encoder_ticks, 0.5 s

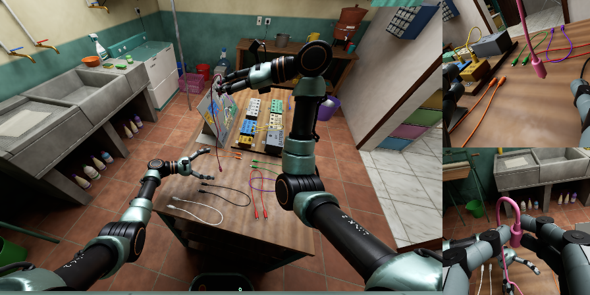R joints 49 -6 100 57 -102 63, 588 -3 510, 28 87 -40, 94 -33 -6, 6, tips 0 -13 145, 12 9 146, -12 11 147. L joints 25 5 52 87 -76 -37, 594 60 115, 26 -95 -17, -89 -16 -42, 118, tips 0 69 148, 12 -68 148, -12 -65 149. Torso joints 836. Base. Head 0 48. Camera 134 0 746, 67 0 -74, 0 -100 0
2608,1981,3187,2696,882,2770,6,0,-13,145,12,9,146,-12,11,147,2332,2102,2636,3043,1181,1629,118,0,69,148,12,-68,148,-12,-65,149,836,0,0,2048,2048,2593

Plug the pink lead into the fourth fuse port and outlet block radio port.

2608,1980,3187,2695,881,2770,0,0,-3,141,12,3,143,-12,2,144,2319,2122,2641,3074,1171,1664,108,0,62,145,12,-61,147,-12,-62,147,836,0,0,2048,2048,2593
